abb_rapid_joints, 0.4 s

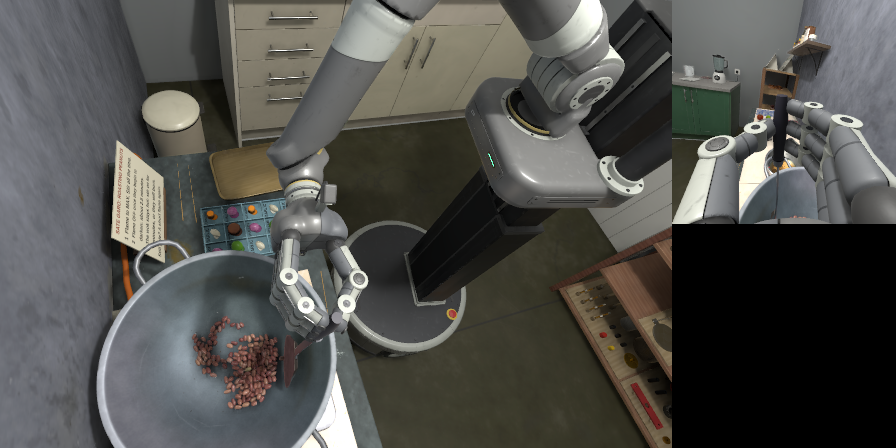R joints -7 49 6 109 -53 -101 134, 533 384 469, -5 100 2, 99 5 13, 9, tips 0 -22 175, 30 11 178, 0 11 178, -30 10 178. Torso joints 955. Base. Camera 615 505 950, -21 -47 -86, -98 11 18
MoveAbsJ [-6.9,49.3,6.5,109.3,-52.5,-100.6,134.4], vmax, fine, tool0;
g_MoveTo 9.3;
Set_thumb [0.0,-22.0,175.3];
Set_index [30.3,10.9,177.8];
Set_middle [0.0,10.6,177.5];
Set_ring [-30.3,10.4,177.5];
Set_torso [954.5];
Set_base [0.0,0.0,0.0];

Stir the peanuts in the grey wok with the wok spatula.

MoveAbsJ [-7.6,55.5,4.3,101.2,-53.7,-101.0,127.2], vmax, fine, tool0;
g_MoveTo 0.0;
Set_thumb [0.0,5.8,162.7];
Set_index [30.3,-4.3,170.9];
Set_middle [0.0,-8.4,167.6];
Set_ring [-30.3,-3.3,171.3];
